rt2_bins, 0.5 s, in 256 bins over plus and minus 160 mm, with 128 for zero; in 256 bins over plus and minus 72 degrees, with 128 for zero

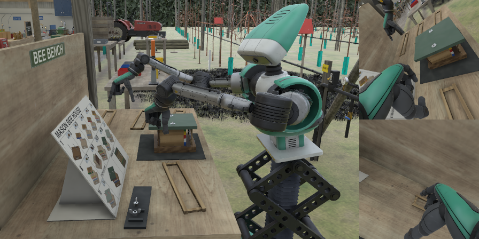R 709 -223 173, 1 25 -97, 100 -1 0, 69, tips 15 -11 123, 15 102 125, 6 43 75, -10 40 66, -21 39 60. L 515 163 148, 1 -3 -100, -36 93 -4, 23, tips 17 -20 107, 16 -74 108, 6 -44 74, -10 -40 66, -21 -39 60. Base. Camera 500 1271 547, -4 -95 -30, -100 5 0

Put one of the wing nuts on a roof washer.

0 128 128 128 128 128 128 73 128 128 128 128 128 128 128 128 128 128 128 128 128 128 128 153 230 105 126 127 181 193 128 128 128 128 128 128 128 128 128 128 128 128 128 128 128 128 128 128
